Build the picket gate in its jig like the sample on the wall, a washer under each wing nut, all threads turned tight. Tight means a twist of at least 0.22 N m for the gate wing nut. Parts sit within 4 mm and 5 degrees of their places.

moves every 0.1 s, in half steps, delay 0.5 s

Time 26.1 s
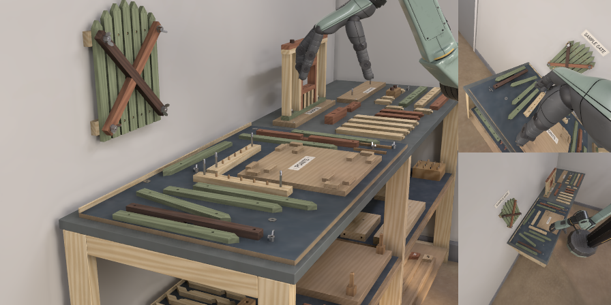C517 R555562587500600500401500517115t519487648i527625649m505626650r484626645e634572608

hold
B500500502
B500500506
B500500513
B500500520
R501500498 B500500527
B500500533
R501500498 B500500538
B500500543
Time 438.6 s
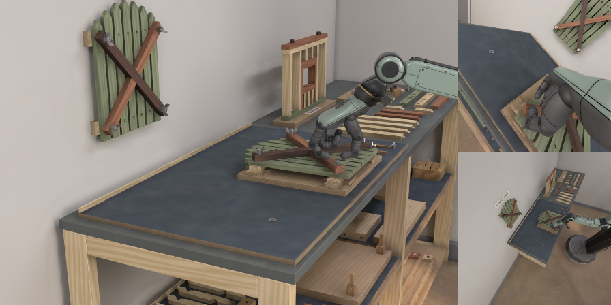C517 R562624627500600500401500514012t522534629i523578631m508552589r486548580e677579611

R425510414500524502500
R428512417499522502500
R434514424499520502500
R442518434500516502500
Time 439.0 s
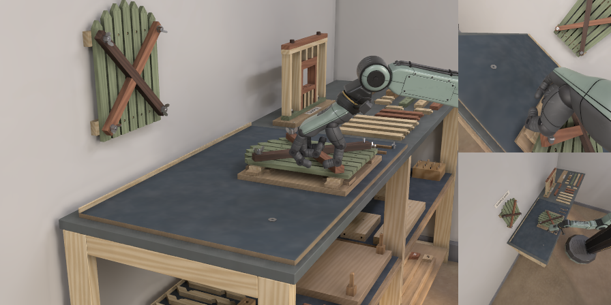C517 R548625612500600500403500526012t522534629i523578631m508552590r486548580e666576609

R453526446500510500500
R468530461
R480528478
R492520492499500502500
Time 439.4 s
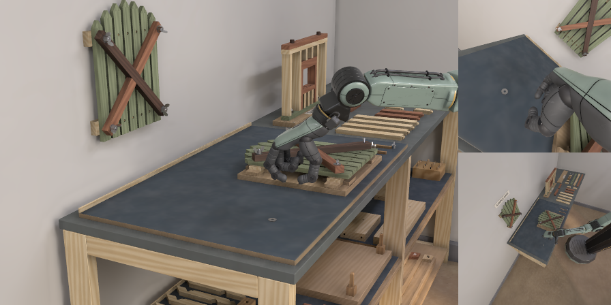C517 R531628593500600500409500542012t522534629i523578631m508552590r486548580e647569601

R498510499
hold
hold
R500508498
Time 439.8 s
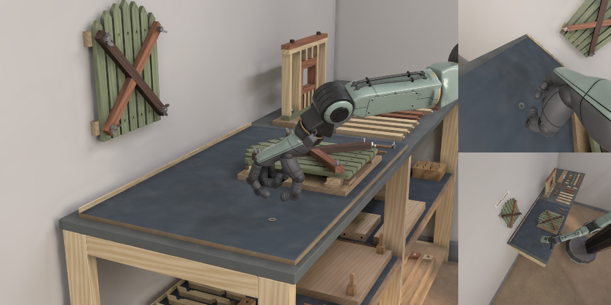C517 R522634582501600501412500548012t522534629i523578631m508552590r486548580e633560593

R499516494
R496522493
R496524493
R497524495
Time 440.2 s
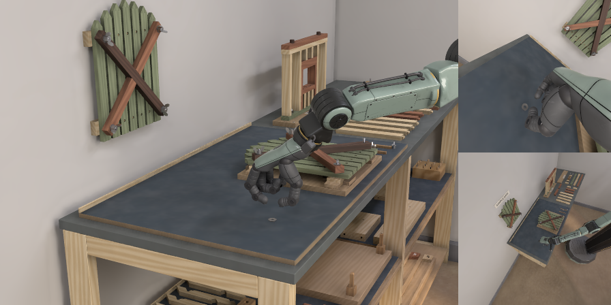C517 R521636582500600500412500548012t522534629i523578631m508552590r486548580e631558592

R499524496
R500518498
R500512500
R500506502
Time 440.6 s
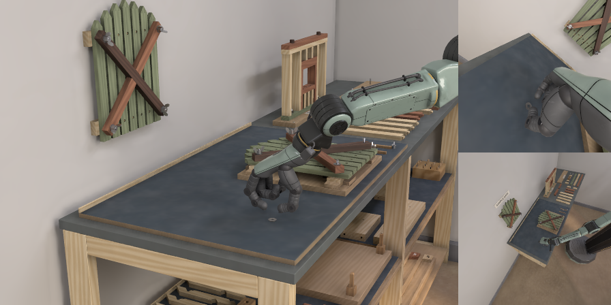C517 R521640580500600500412500548012t522534629i523578631m508552590r486548580e629557591

hold
Ri500501500
hold
Rt500502499i500499500
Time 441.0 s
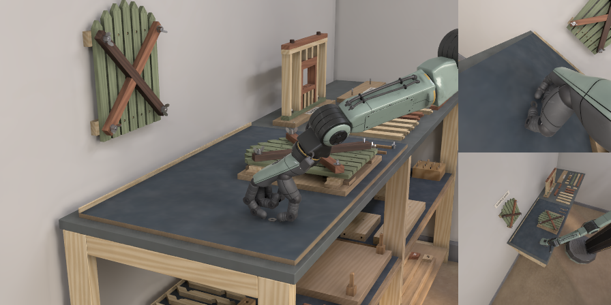C517 R520644580500600500412500548012t522534629i523578631m508552590r486548580e626554590

Rt500505500i500496501
R500502500
Ri501496500
Ri501495500
Rt500501500i501495500
Ri500495500
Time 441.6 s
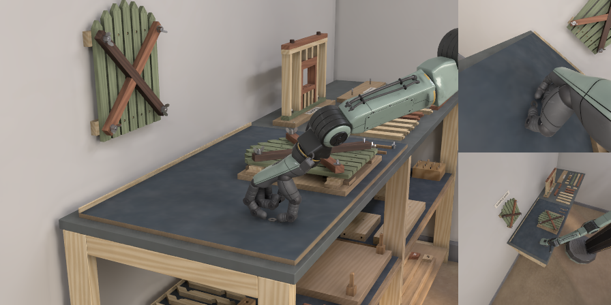C517 R520644580500600500412500548011t522535629i523578630m508552590r486548580e626554590

Rt500502499i500495500
Rt500503499i500498500
Rt500501498i500498499m500500499
Rt500504497i501496497m500500497r500500497
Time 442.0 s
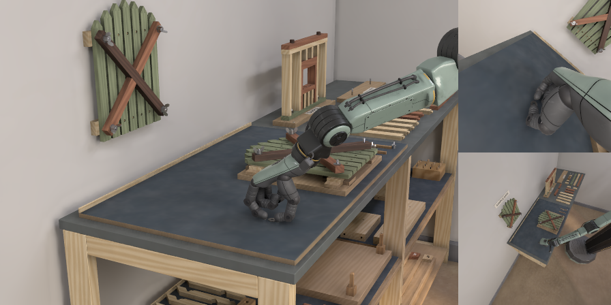C517 R520644580500600500412500548004t522539629i524573630m508552590r486548580e626553590

Rt500507496i501493496m500500496r500500496
Rt501507497i501494497m500500496
Ri501493497m500500496r500500497
Rm500500496r500500497
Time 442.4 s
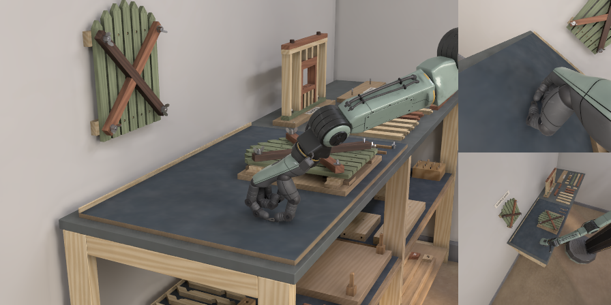C517 R520644580500600500412500548003t522539629i524571631m508552589r486548580e626553590

Rm500500496r500500497
Rm500500496r500501497
Rm500500496r500501497
R500492500e498488499
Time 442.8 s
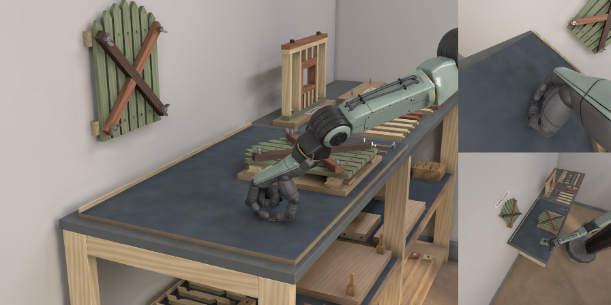C517 R520645580500600500412500548003t522539628i524571630m508552585r486548576e626553590

R500474500m500501497r500501497e498472499
R500460500t500506498i501494498r500501497e498458499
R500460500t500504499i500497499m500501498e498458499
R500472500t500503499r500501499e498470499
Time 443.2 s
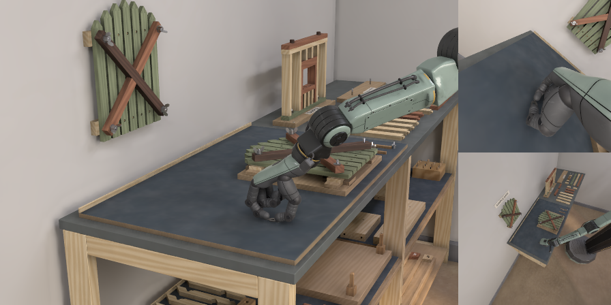C517 R520645580500600500412500548003t522539628i524571630m508553580r486549572e626553590

Rm500500501r500501501e498488500
Rm500500502
Rr500500502
R500498500
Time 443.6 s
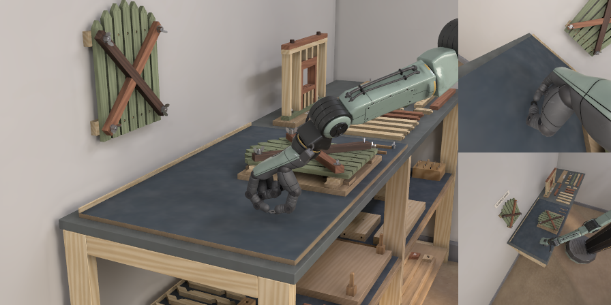C517 R521639580500600500412500548004t522539629i524570630m508553577r486550568e626548590

hold
R503498503
R507496513
R516494521
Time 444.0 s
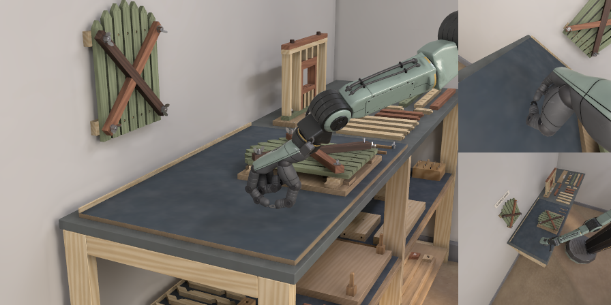C517 R520636580500600500412500548004t522539629i524570630m508554578r486551569e625544590

R525490533
R532484546
R541480558t500504498
R548478566t501505498i501496498r500500499
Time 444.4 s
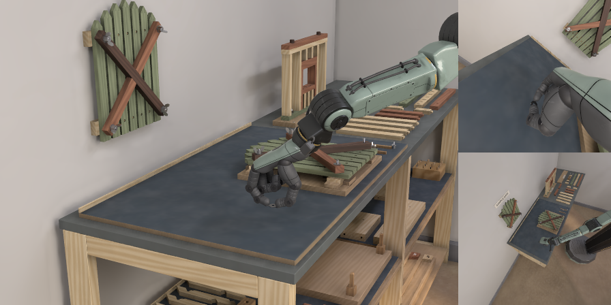C517 R521636580500600500412500548004t522539629i524570630m508554578r486551570e626545590

R554476575t501506498i501495498m500500499r500500498
R558474582t501507497i501494497m500500498
R564474591i501493497
R570474600r500501499
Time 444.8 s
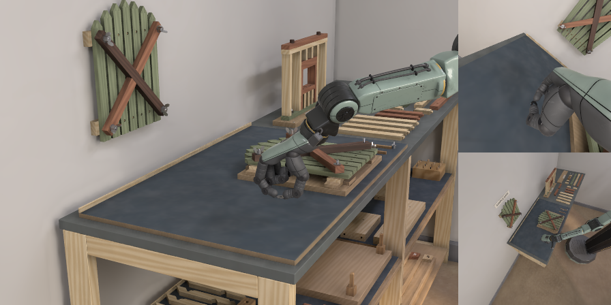C517 R527633589500600500412500548004t522539629i524570630m508554578r486551570e635553595

R574478605t500509496i501492496
R574484605
R574490605
R574494607
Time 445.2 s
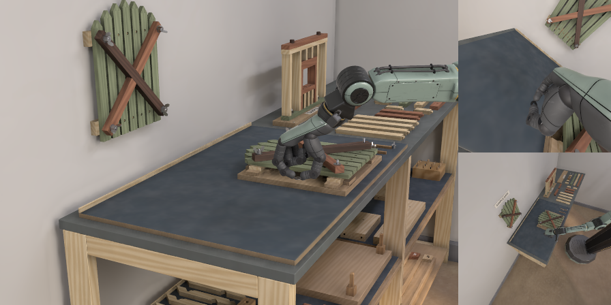C517 R539627605499600500412500548004t523539629i524570631m508554577r486551568e651563603

R574498605
R574498605
R571498604
R570498600
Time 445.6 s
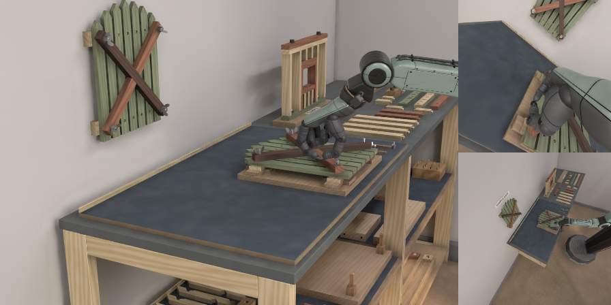C517 R555623628499600499412500548004t522539629i524570631m508554576r486552567e668568610

R564500591
R557500579
R546502567
R536504555
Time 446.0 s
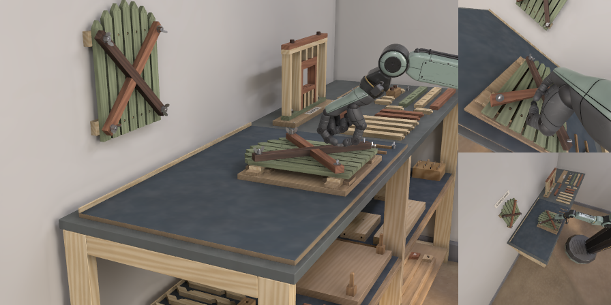C517 R571622651499600499412500548004t522539629i524570631m508554576r486552567e680570612

R527508541
R519512526
R510508514t501507497i501493497
Rt501505498i501495498
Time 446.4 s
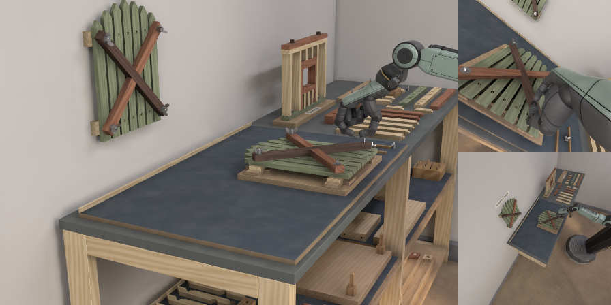C517 R585621670499600499412500548004t522539629i524570631m508554576r486552567e685571612

R500500500t501504498i501496498
Rm500500501r500499501
Rt500504498m500500502r500499502
R500502498
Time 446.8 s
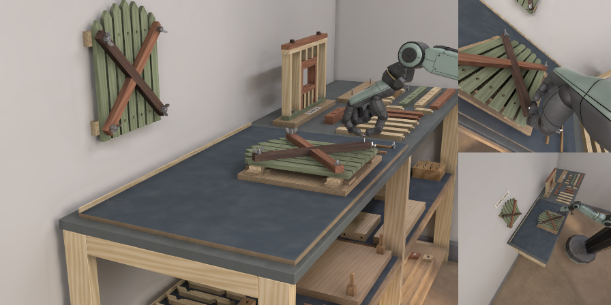C517 R591624678500600500412500548004t522539629i524570631m508554576r486552567e686571613

R501506496
R501508496
hold
R500504500
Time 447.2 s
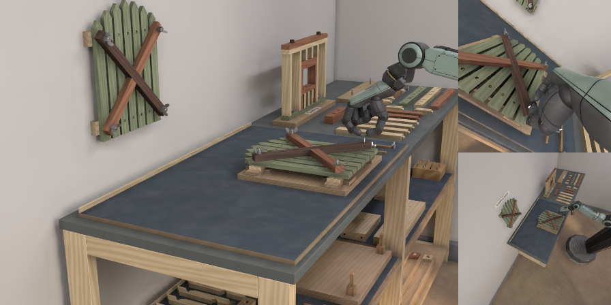C517 R591624679500600500412500548004t523539629i524570631m508554576r486552568e686571613

R498504500
hold
R501500498
hold
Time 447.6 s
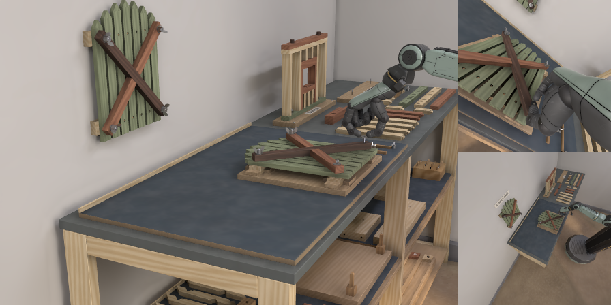C517 R591625678500600500412500548004t522539629i524570631m508554578r486551569e686571613

R502500501
hold
R499502502
hold
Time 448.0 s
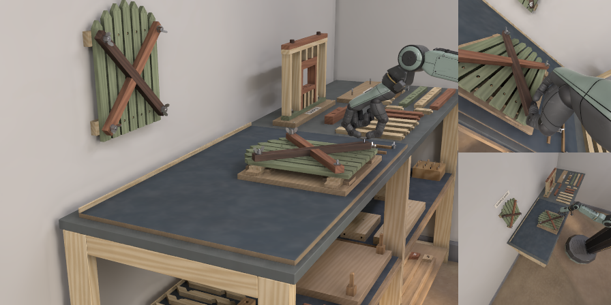C517 R591625678500600500412500548004t522539629i524570631m508554578r486551569e686571613

R500504500
hold
R500502498
hold
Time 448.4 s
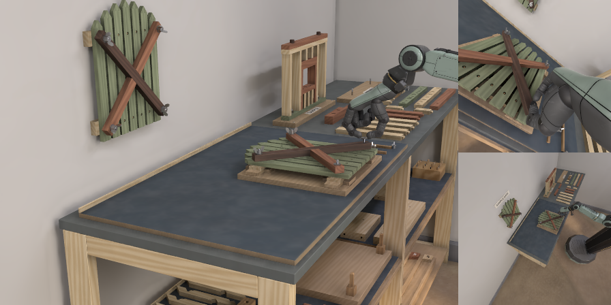C517 R591625678500600500412500548004t522539629i524570631m508554578r486551569e686571613

hold
R500504500
R500508500
R500510500
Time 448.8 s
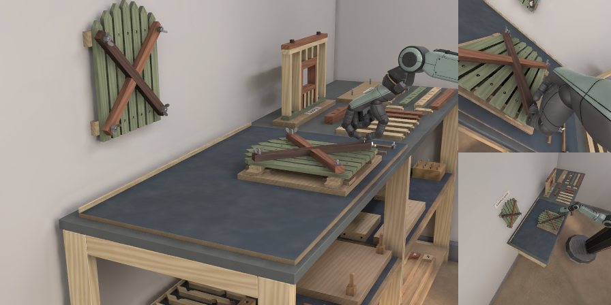C517 R591626678500600500412500548004t522539629i524570631m508554578r486551569e686571613

R500510500
hold
hold
hold
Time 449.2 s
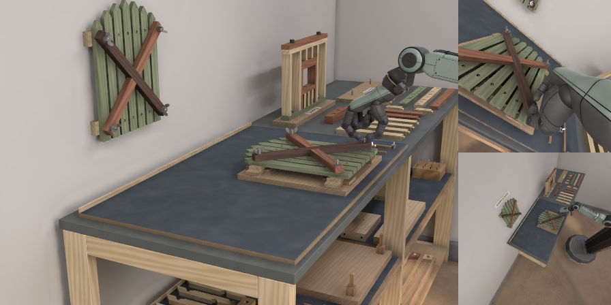C517 R591627678500600500412500548004t522539629i524570631m508554578r486551569e686571613

Rt500503499i500497499m500500501
Rt500501500i500499500m500500501
Rt500499500i500501500m500500499
Rm500500499
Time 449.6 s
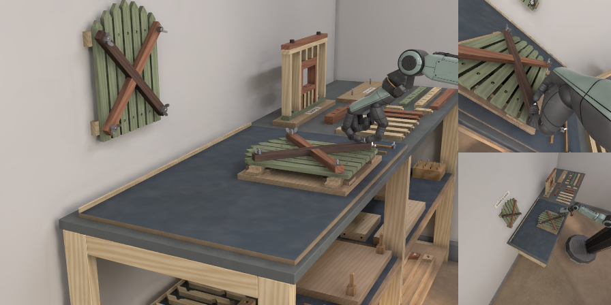C517 R591628678500600500412500548004t522539629i525570631m508554578r486551569e686571613

Rt500499500i500502500
Rt500497500i499505500m500499505r500499504
Rt500495500i499507500m500500507r500499506
Rt500496500m500500507r500498508
Rt500498500i499504500m500500507
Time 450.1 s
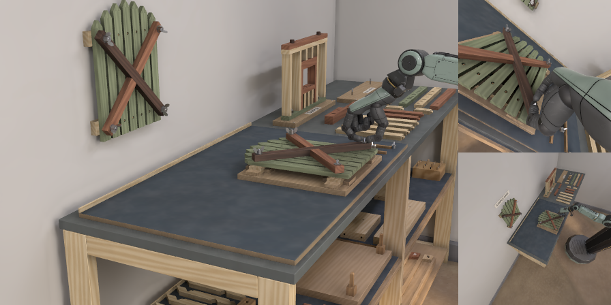C517 R591628678500600500412500548004t522539629i524570631m508554578r486551569e686571613

Rr500499504
Ri500501500
Rm500500502
Rr500500501
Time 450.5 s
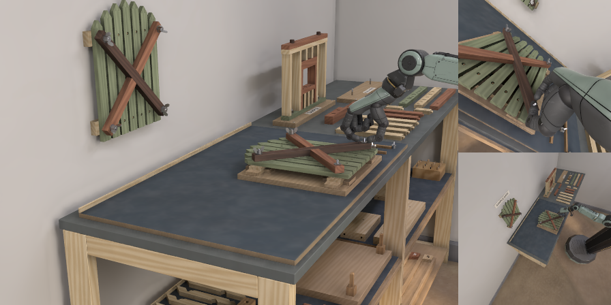C517 R591628678500600500412500548010t522535629i524576630m508553583r486550574e686571613

hold
hold
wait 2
Ri500499500
hold
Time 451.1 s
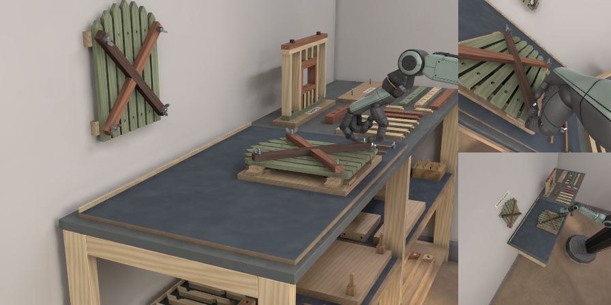C517 R591628678500600500412500548012t522534629i523579630m508553589r486549579e686571613

hold
hold
hold
hold
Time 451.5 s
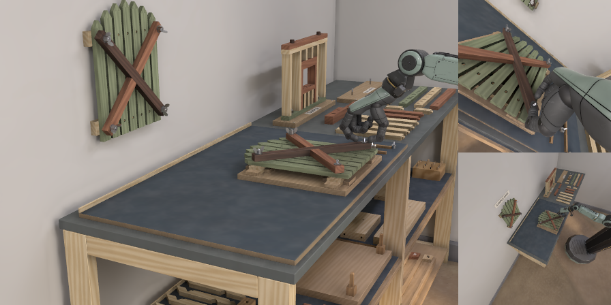C517 R591628678500600500412500548012t522534629i523579630m508553590r486549580e686571613

hold
hold
hold
hold
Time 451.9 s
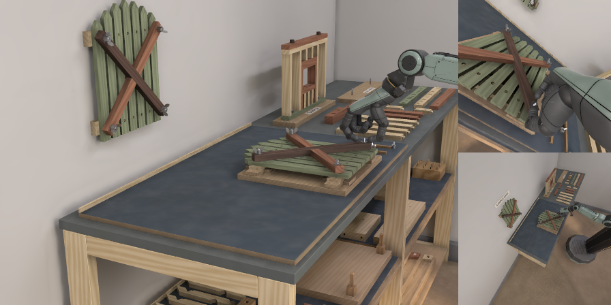C517 R591628678500600500412500548012t522534629i523578630m508553590r486549580e686571613

hold
R502498501
R506484507
R514470515
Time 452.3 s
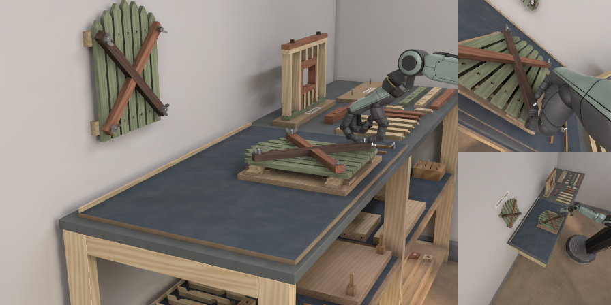C517 R591628678500600500412500548012t522534629i523578630m508553590r486549580e686571613

R532480537500504500500
R550500560500508500500
R567516578500512498500
R576524590500514498500
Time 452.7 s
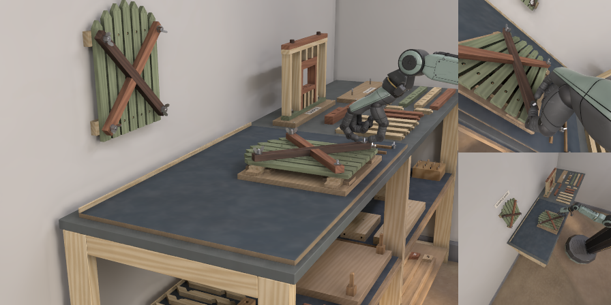C517 R591628678500600500412500548012t522534629i523578630m508553590r486549580e686571613

R577526594500516500500
R576526590502516500500
R567524578502514500500
R553522563501510498500
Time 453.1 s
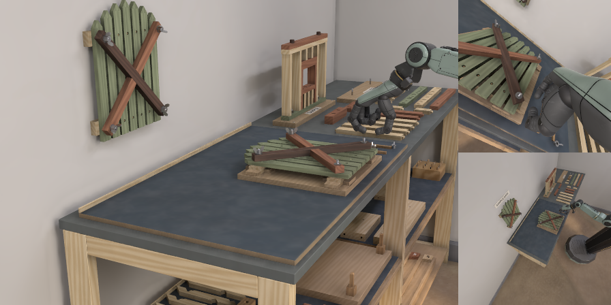C517 R597625686499600500414500551012t522534629i523578630m508553590r486549580e686571613

R535522543
R521522526
R509514510
R502504501
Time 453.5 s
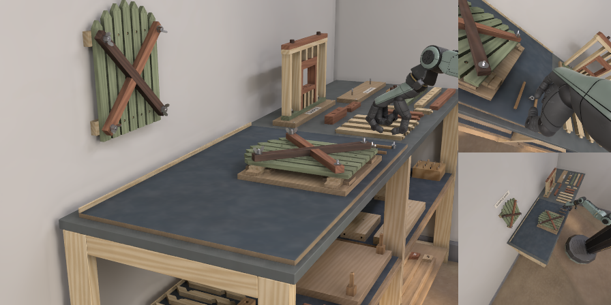C517 R616631708499600499421500561012t522534629i523578630m508553590r486549580e686570618

hold
hold
R497508497500498500500t500502499
R492516494500496500500i500498499m500500499
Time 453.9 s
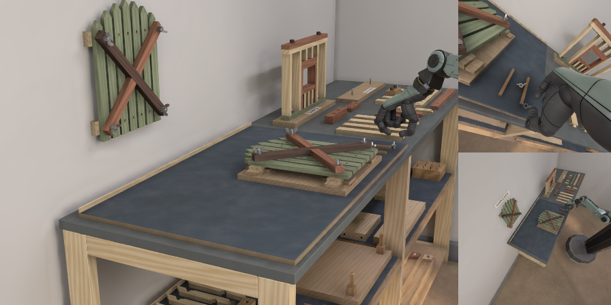C517 R623636716500600499423500563012t522534629i523578630m508553590r486549580e685570623

R492520492500494500500t500501500i500499500m499500500
R492524492500494500500t500502499i500498499m500500499
R495524495t500500501i500500501m500500501
R500524498
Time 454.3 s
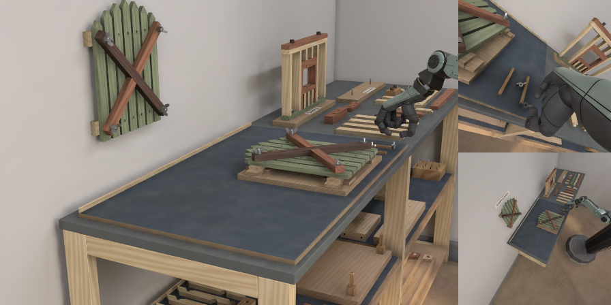C517 R623636716500600500423500563012t522534629i523578630m508553590r486549580e685570623

R500520500t500499501
R500514500
R500506500
Rt500500499i500501500
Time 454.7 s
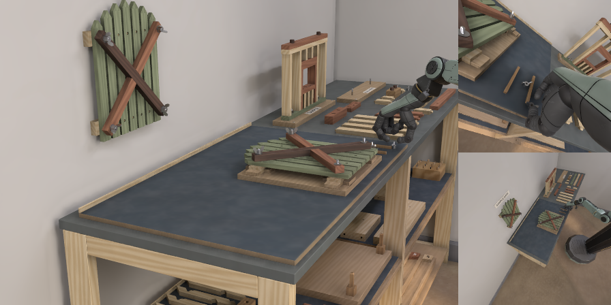C517 R622641715501600500420501560009t522536628i524576630m508553589r486549580e684570624

hold
hold
Rt500504500i500497500
Rt500505500i500496500
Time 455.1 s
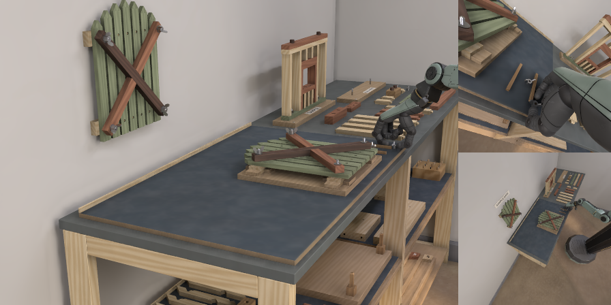C517 R621644715500600500420500560010t522535629i524576631m508553590r486549580e684569624

hold
Ri500496500
Ri500496501
Ri500496501
Rt500502500i500496500
Rt500503500i500498500
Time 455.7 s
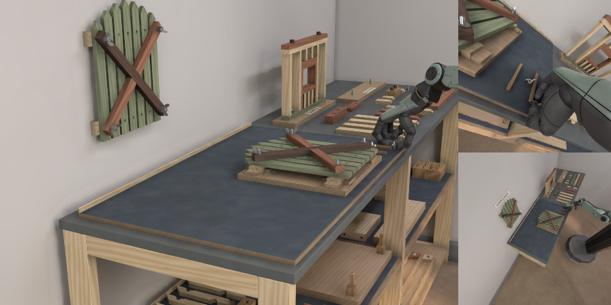C517 R621644715500600500420500560007t522538628i524575630m508553590r486549580e684569624

Rt500501499i500499499m500500499r500500499
Rt500501499i500498499m500499496r500500496
hold
Rt501502499i501497499m500500496r500500496
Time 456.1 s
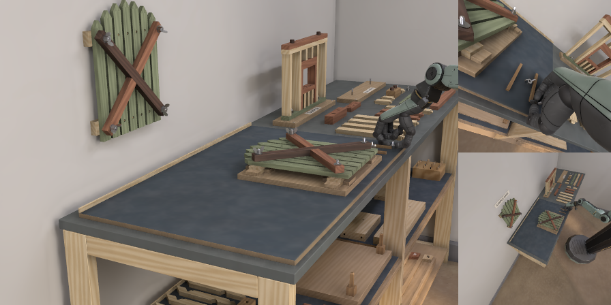C517 R621644715500600500420500560003t522540629i524572631m508553590r486549580e684569624

Rm500500496r500500497
Rm500500496r500500497
Rm500500496r500501497
R498496499
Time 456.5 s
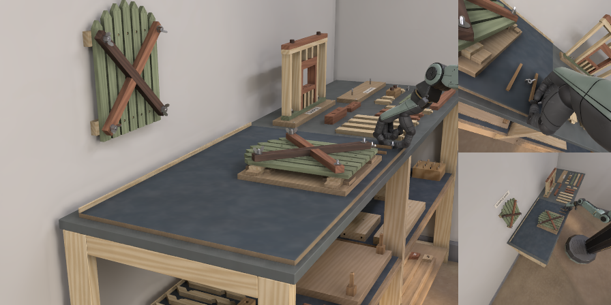C517 R621644715500600500420500560002t522541628i524571630m508553589r486549578e684569624

R496484499m500501498
R487470497i500498500
R473458492
R458452490500490502500m500500501r500500501
